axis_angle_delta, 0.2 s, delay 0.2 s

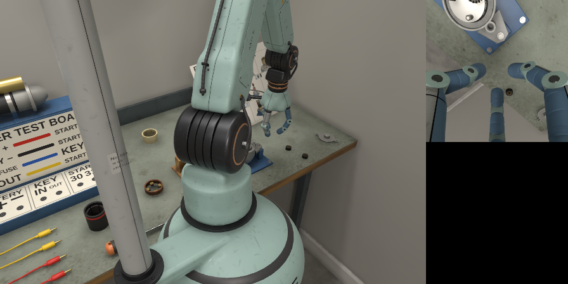R 197 -374 132, 0 1 -100, 30 -95 -1, 32, tips 0 -24 147, 21 12 147, -21 12 147. Base. Camera -446 292 744, 67 -45 -59, -56 -83 -1

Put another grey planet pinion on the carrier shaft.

position: -3.8 -7.2 -3.9; rotation: -0.06 0.02 -1.00 9.8; gripper: 3.2; thumb: 0.0 0.0 0.0; index: 0.0 0.0 0.0; middle: -0.1 0.0 0.0
base: 0.0 0.0 0.0
